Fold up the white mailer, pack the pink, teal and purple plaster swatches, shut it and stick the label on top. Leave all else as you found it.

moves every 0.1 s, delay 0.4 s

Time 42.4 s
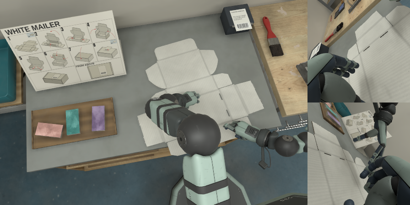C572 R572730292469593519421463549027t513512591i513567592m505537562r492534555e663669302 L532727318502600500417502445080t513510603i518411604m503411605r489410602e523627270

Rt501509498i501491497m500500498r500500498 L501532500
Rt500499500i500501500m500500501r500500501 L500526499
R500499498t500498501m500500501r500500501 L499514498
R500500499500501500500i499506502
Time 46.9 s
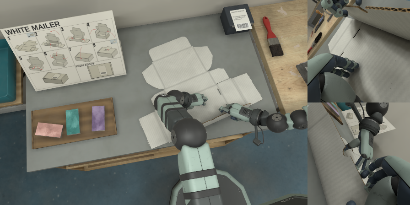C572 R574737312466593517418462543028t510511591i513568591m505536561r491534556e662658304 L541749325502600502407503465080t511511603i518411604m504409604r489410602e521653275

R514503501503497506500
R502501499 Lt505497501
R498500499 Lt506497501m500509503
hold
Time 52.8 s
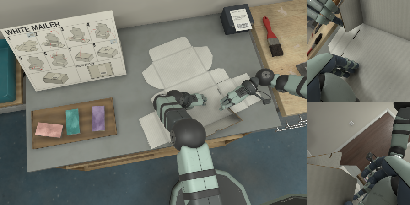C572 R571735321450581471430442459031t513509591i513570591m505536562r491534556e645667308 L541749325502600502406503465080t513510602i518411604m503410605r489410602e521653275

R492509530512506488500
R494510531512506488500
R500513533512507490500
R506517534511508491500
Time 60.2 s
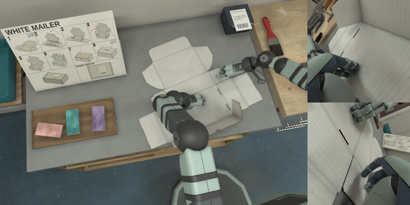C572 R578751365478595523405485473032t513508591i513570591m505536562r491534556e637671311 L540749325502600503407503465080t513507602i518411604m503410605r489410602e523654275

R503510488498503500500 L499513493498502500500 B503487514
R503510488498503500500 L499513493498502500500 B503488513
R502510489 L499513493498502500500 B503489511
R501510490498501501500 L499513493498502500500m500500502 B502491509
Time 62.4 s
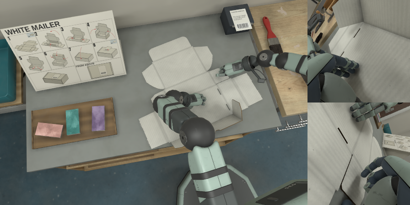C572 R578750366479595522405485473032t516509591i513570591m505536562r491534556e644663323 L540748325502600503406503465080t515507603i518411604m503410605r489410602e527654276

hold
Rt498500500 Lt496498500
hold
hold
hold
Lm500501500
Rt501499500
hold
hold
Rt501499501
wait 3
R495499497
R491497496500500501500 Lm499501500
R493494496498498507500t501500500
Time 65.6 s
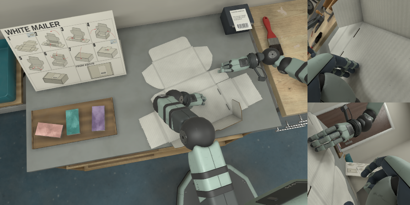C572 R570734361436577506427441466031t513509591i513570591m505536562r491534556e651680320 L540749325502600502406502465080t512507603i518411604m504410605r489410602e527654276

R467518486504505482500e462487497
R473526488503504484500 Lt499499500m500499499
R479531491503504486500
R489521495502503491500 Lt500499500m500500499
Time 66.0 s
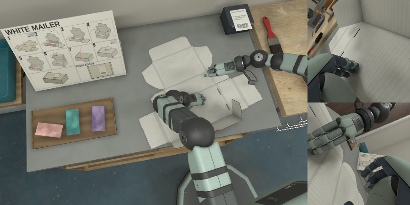C572 R556734355457589515413463469031t513509591i513570591m505536562r491534556e642660323 L540748325502600503406503465080t513507603i518411604m504410606r489410602e527654276

hold
R500499499 Lm500501500
hold
hold
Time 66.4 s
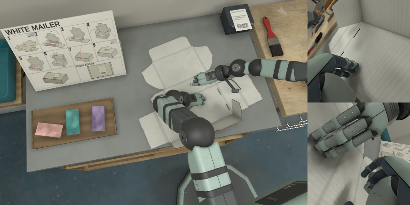C572 R546746351479595522405485473031t513509591i513570591m505536562r491534556e626658321 L540748325502600503406502465080t513507603i518411604m504409605r489410602e527654276

R501496499
R509479502500499502500
R519461505500497503500t500502500i500498500
R527455505498495503500
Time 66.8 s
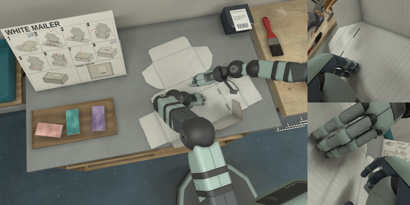C572 R546746351480595522405487474031t513509591i513570591m505536562r491534556e624658320 L540749325501600502406502465080t513507603i518411604m504410605r489410602e528654276

R533460504496494503500t501507499i501493499m500500498r500500498
R540471503496494502500t500502500i500498500m500501500r501500500
R546482502496494501500t500505499i500497499r500500499
R550492500495495499500t501510498i501491498m500500498r500500498
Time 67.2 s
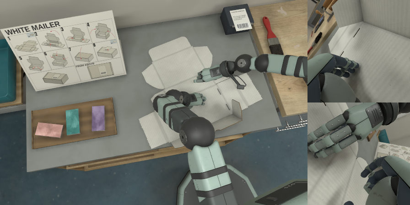C572 R552735353477595521406484471030t512510591i513569591m505536562r491534556e630651321 L540748325501600502406502465080t513507603i518411604m504410605r489410602e528654276

R551500500495495498500t501501500i500497501m500500501r500500501
R551503500496495497500t501501500i500497501m500500501r500500501
R551504500497496497500 Lt500498500
R548509498497496497500t500502500i501495499m500500499r500500499e523506497
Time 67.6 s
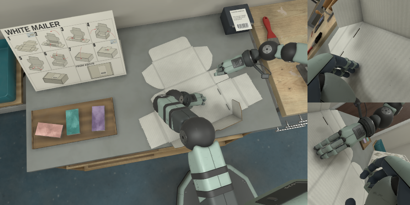C572 R570724354473595513409479464023t513515590i513565591m505537562r492534555e645643320 L540748325501600502406502465080t513507603i518411604m504410605r489410602e527654276

R543516497497497496500t500500501i500500501m500499500r500500501e518511499
R533525496498498496500t500500501i500501500m500499500r500500501
R523533495499499496500m500500501r500500501 Lt501498501
R517537495501500496500i500501500
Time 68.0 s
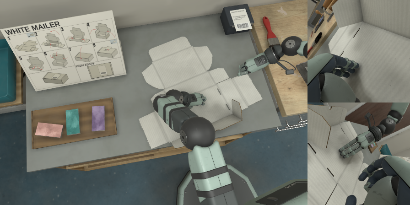C572 R593726355476597506411480459018t514518590i514560591m505537562r492534555e657642319 L540749325501600503406502465080t513507603i518411604m504410605r489410602e527654276

R514537495501501496500 Lm499500501
R508530496
R502521498501500499500
R499510499
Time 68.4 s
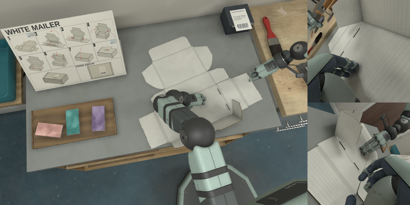C572 R607738353481598503411484457017t514518591i514560591m505536562r492534556e662647319 L540748325502600503406502465080t513507603i518411604m504410605r489410602e527654276

R499502499500500499500
Lm500500499
hold
hold
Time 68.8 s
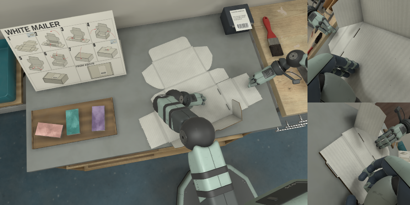C572 R611750353484599504411487457018t514518591i514560591m505536563r492534556e661655321 L540748325502600503406503465080t513507603i518411604m503410606r489410602e527654276

hold
hold
R499498498
hold
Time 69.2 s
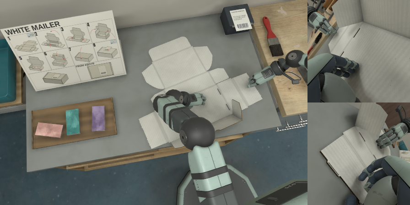C572 R611750353485599504410488457018t514518591i514560591m505536563r492534556e660655321 L540748325501600503406502465080t513507603i518411604m503411605r489410602e527654276

hold
hold
hold
hold
hold
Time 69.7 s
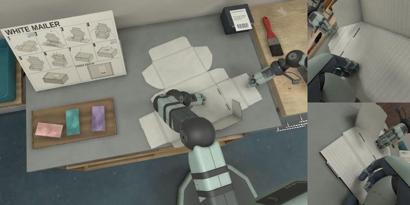C572 R611750353485599504410488457018t514518591i514560591m505536563r492534556e660655321 L540748325501600503406502465080t513507603i518411604m503410605r489410602e527654276

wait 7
R490486503502502501500i500501500
R479475507503504502500t500499500i500502500
R468480512504505502500t499495500i499505500 Lt500498500
R461491516506507503500t500499500i500501500 Lm500500501
R457496518506507504500t499496500i499503500
R457497518506507504500t500499500i500501500
R461502515506507503500t499495500i499505500
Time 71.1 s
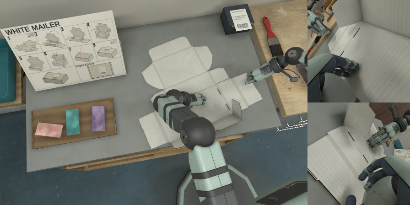C572 R604744355483598507409487461019t514518591i514562592m505536563r492534556e660651320 L540748325501600503406502465080t513507603i518411604m503410605r489410602e527654276

R467508511505506502500t499495500i499505500
R480513505
R494515501501501501500t500497500
R500509499i500501500
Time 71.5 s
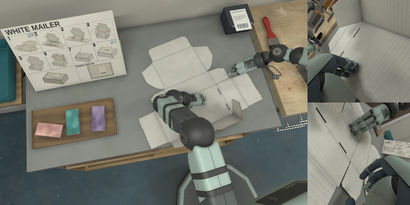C572 R586742364479596518406485469024t513514591i513565592m505536563r492534556e651654322 L540748325502600503406502465080t513507603i518411604m503410605r489410602e527654276

R501502499 Lm500500499
hold
hold
hold
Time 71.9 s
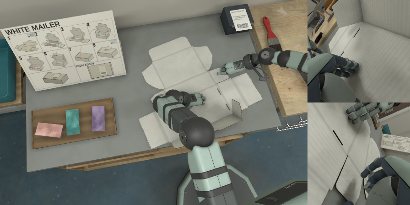C572 R578748366478595521405485473031t512509591i513569592m505536563r492534556e645660323 L540748325502600503406503465080t513507603i518411604m503410605r489410602e527654276

Lm500500501
hold
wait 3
R492497495
R485494492500500501500
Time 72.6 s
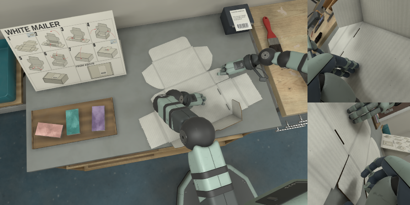C572 R579748366478595522405484473032t513509591i513570592m505536563r492534556e645661323 L540748325502600503406502465080t513507603i518411604m503410605r489410602e527654276

R489492493499498507500
R497492496497496513500
R502492498496495516500 Lt501499500
R503491499496495517500
R502490498496495517500
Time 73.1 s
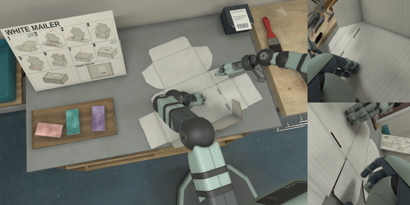C572 R576747365477595522405484473032t513509591i513570592m505536563r492534556e643660323 L540748325502600503406503465080t513507603i518411604m503410605r489410602e527654276

R502490498497496517500
R502490498497496516500
R502490497497496514500
R500488497498497509500 Lm499500500
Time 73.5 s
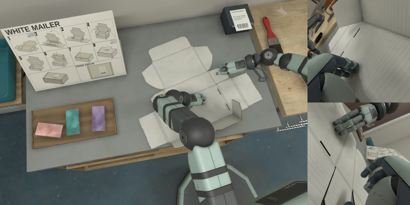C572 R574743364455588514413462468032t513509591i513570592m505536563r492534556e649670322 L540748325502600503406503465080t513507603i518411604m504410605r489410602e527654276

R496485496499499505500 Lm499500499
R489483494500500500500
R483483491501501495500
R478484490502503490500e498458508
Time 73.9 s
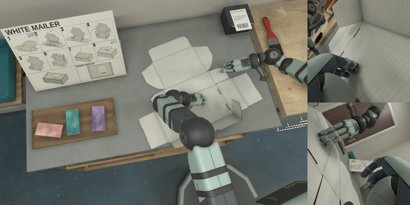C572 R575739363435576506427441465032t513509591i513570592m505536563r492534556e652684319 L540748325502600503406503465080t513507603i518411604m504410605r489410602e527654276

R473488488503504487500e491455508 Lm501500501
R469494486504504484500
R466500485504505483500
R465509485504505483500
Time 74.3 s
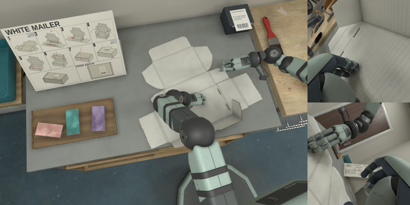C572 R571732361435575505428440465032t513509591i513570592m505536563r492534556e652677321 L540749325501600503406502465080t513507603i518411604m503410605r489410602e527654276

R467518486504505483500
R472526488504504484500 Lt500499501
R479531491503504485500
R489521495502503491500
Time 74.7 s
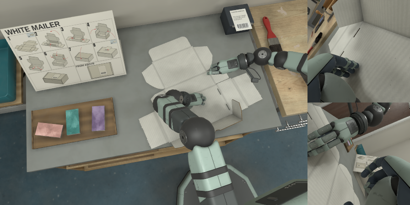C572 R558730356454588514414460468032t513509591i513570592m505536563r492534556e644658323 L540748325502600503406503465080t514507603i518411604m503410605r489410602e527654276

hold
Lt500499500
hold
hold
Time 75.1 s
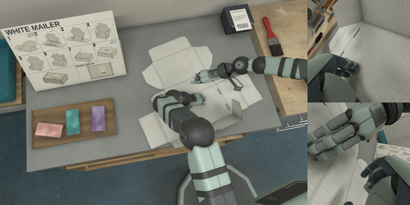C572 R547742351478595522405484472032t513509591i513570592m505536563r492534556e627655321 L540748325502600503406503465080t513507603i518411604m503410605r489410602e527654276

R501496499
R509479502500499501500
R518461505499497503500t500502500i500498500
R527455505498495504500
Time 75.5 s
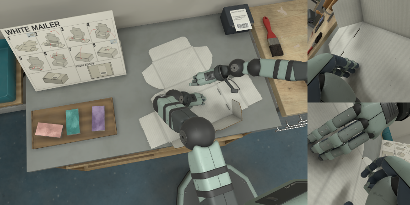C572 R546743351480595523405486473032t513509591i513570592m505536563r492534556e625656320 L540748325502600503406502465080t513507603i518411604m504410605r489410602e527654276

R533460504496494503500t501508499i501493498m500500498r500500498 Lm499500499
R540470502495494502500t500502500i500498500m500500499r500500499
R546482501496494500500t501503499i501495499e536493499
R550493501496495499500t500508498i501490498m500500498r500500498e534498498
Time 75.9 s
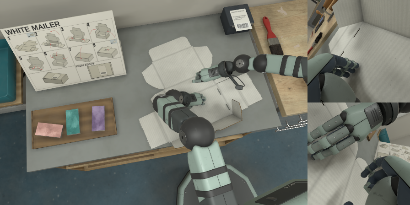C572 R550734352477595522406484471031t513509591i513569592m505536563r492534556e630649321 L540748325502600503406502465080t513507603i518411604m504410605r489410602e527654276

R552500500496495498500t500502500i500498501m500500501r500500501e529500497 Lm501500501
R551502500496495497500t501502500i500499501
R550504500496496497500t501500501i500501502 Lt500498500
R548509499497496497500t500501500i500495499m500500499r500500499
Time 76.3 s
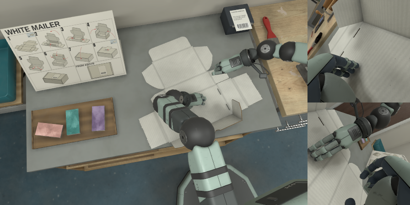C572 R567721354473595514409479464025t513513591i513565591m505536562r492534555e646641320 L540748325502600503406502465080t513507603i518411604m503410605r489410602e527654276

R544516497497497496500t499500500i500499500m499500500r500499500
R533525496498498496500t500501500i500501500m499500500r500500501 Lm500501500
R522533495500499496500m500500501r500500501
R517537495500500496500
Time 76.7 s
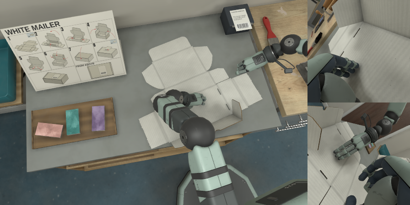C572 R590722355475597506411480459018t514517590i514561591m505536562r492534556e659640318 L540748325502600503406502465080t513507603i518411604m503410605r489410602e527654276

R514537495500501496500
R508530496501501497500 Lm500501500
R502521498
R500511499t500499500
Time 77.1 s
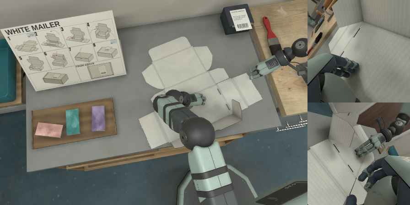C572 R606733354480598503411484457017t514519591i514560591m505536562r492534556e663645318 L540749325502600503406502465080t513507603i518411604m503410605r489410602e527654276

hold
R499499498 Lm500502500
hold
hold
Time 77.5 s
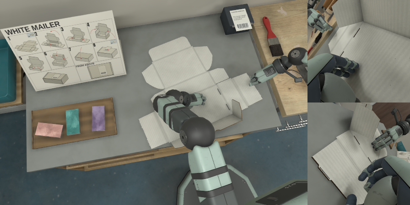C572 R611747353484599504410487457017t514519591i514560591m505536563r492534556e661652320 L540749325502600503406502465080t513507603i518411604m503410605r489410602e527654276

hold
hold
hold
Lm500500501
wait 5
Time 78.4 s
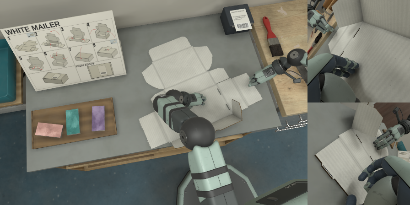C572 R610747353484599504410488457017t514518591i514560591m505536563r492534556e661653320 L540748325502600503406502465080t513507603i518411604m503411605r489410602e527654276

hold
Lt501499500
hold
hold
hold
Lm500499500
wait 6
Lm500499499
hold
hold
hold
Lm500500501
hold
hold
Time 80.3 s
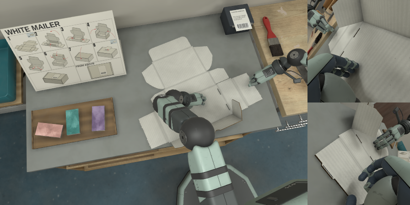C572 R611748353484599504410488457017t514518591i514560591m505536563r492534556e661653320 L540749325502600503406502465080t513507602i518411604m503410605r489410602e527654276

Lm500501500
hold
hold
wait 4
Lm500501501
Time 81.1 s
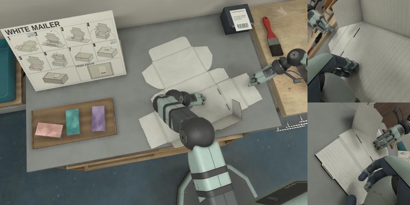C572 R610747353485599504410488457017t514518591i514560591m505536563r492534556e661653320 L540748325502600503406503465080t513507602i518411604m503410605r489410602e527654276

hold
hold
Lm500502500
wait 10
Lm499501501
hold
hold
hold
Lm500501500
hold
hold
hold
hold
hold
hold
hold
hold
hold
Lm500501500
Lm500501500
Lm500501500
Lm500501500
Lm500500501
Lm500500501
Lm500500501
Lm500500499
R498499500t500499500i500502500
R485498504502502501500t500497500i500503500
R470498509504505503500t500499500i500501500
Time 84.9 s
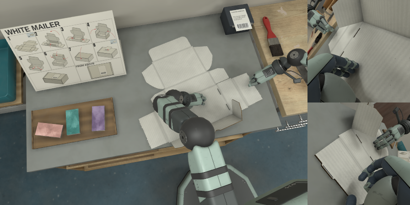C572 R610747353484599504410488457017t514518591i514560591m505536563r492534556e661653320 L540748325502600503406503465080t513507603i518411604m503410606r489410602e527654276

R462498512505507503500t499496500i499504500 Lm500500501
R461498512505507503500t500499500i500501500
R462498512505507503500t499495500i499505500
R463499512505507504500t500499500i500501500
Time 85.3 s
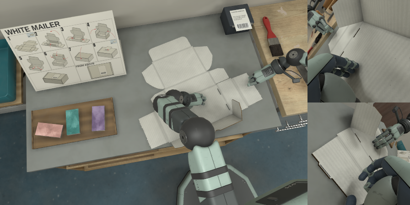C572 R608747354484599505410487458019t514517591i514562591m505536563r492534556e660653321 L540749325501600503406502465080t513507602i518411604m503411605r489410602e527654276

R465502510505506503500t499496500i499504500
R468507507504504502500t500496500i500504500
R480511504
R493513501501501501500i500502500
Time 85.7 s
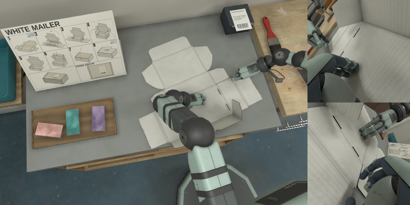C572 R591747360480597514407486467023t513514591i514564591m505536563r492534556e652656322 L540748325502600503406503465080t514507603i518411604m503410605r489410602e527654276

R499509499
hold
hold
Rt501498501
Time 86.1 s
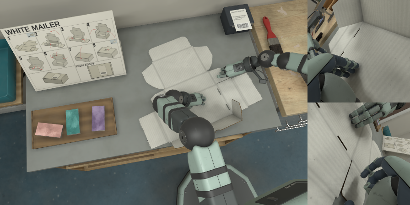C572 R578750363478596520405484472030t513510591i513569591m505536563r492534556e645662323 L540748325502600503406503465080t514507603i518411604m503410605r489410602e527654276

hold
hold
Rt500498501 Lm500500499
hold
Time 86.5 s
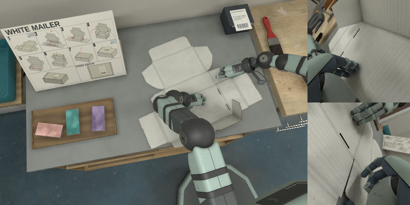C572 R577751364478595521405484473030t512510591i513570591m505536563r492534556e644663323 L540748325502600503406503465080t513506603i518411604m503410605r489410602e527654276

Rt500497501
hold
Lm500500501
hold
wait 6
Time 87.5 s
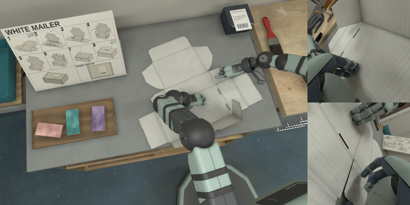C572 R577751364478595521405484473031t513509591i513570591m505536563r492534556e644663323 L540748325502600503406503465080t513506603i518411604m503410605r489410602e527654276

hold
Rt501498500
Lt501499501
Lm501501500
hold
hold
Lt501499500m499500500
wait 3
R497505496t500497501
R493503493499500501500
R494501493498498507500 Lm500499500
R498498495496496514500t502500500
R502495497496495517500t502502500 Lt501499500
R502493497496495518500
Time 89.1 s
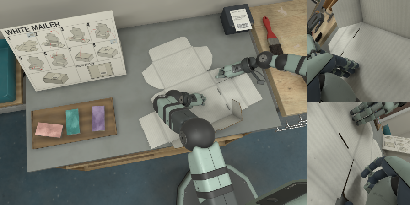C572 R577751363478595521405484473032t513508591i513570591m505536563r492534556e644662323 L540748325502600503406502465080t514506603i518411604m503411605r489410602e527654276

R501491496496495518500t502503500
R501489496496495518500t502503499
R501489496497496517500t502504499
R501490496497496515500 Lt499498501
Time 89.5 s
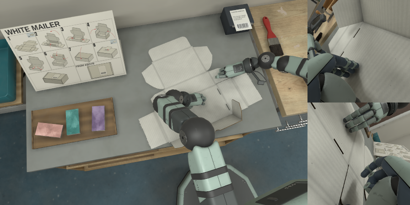C572 R575749362462591516410468470034t512506592i513570591m505536563r492534556e648669323 L540748325502600503406502465080t514507603i518411604m503410605r489410602e527654276

R498488495498497510500t501503499
R494486494499498505500
R487482492500500501500t501502499 Lt498498500
R482481490501501496500e503466510 Lt498497500
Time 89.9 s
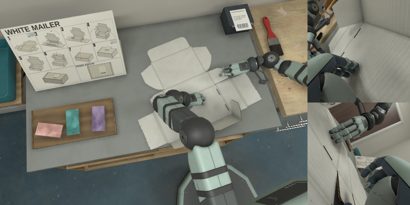C572 R575745362439579507424444467033t513508592i513570591m505536563r492534556e651684319 L540748325502600503406503465080t515507603i518411604m503410605r489410602e527654276

R476483488502502491500t501500500e499456511
R473487488503503487500t500498500
R470494486503504484500t499498500
R467500485503505482500t499499500
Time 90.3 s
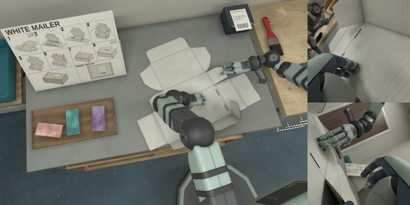C572 R573739360432573504430437466030t513510591i513570591m505536563r492534556e652685319 L540749325502600503406503465080t515508603i518411604m503410605r489410602e527654276

R466509485504505482500 Lt498498500
R467517486504504483500 Lm500501500
R472526488504504484500
R479530491504504486500 Lm501501500
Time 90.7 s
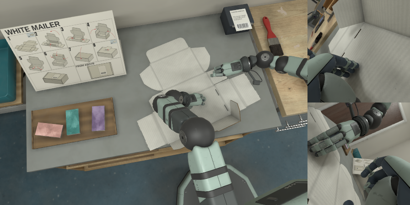C572 R562734355447584510418452467031t514510591i513570591m505536563r492534556e648666323 L540749325502600503406502465080t514507603i518411604m503409605r489410602e527654276

R489521494502502491500
Lt497498501m501502500
hold
hold
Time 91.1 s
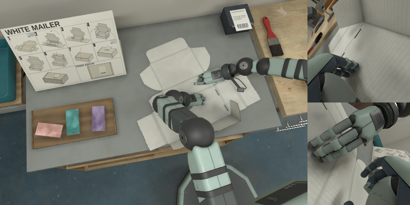C572 R549742350472594519407477471031t513509591i513570591m505536563r492534556e631658322 L540749325502600503406502465080t514507602i518411604m503409605r489410602e527654276

Lm500501500
R501496499 Lt497497500
R509479502500499502500
R519461506499498503500t500502500i500498500 Lm500499500
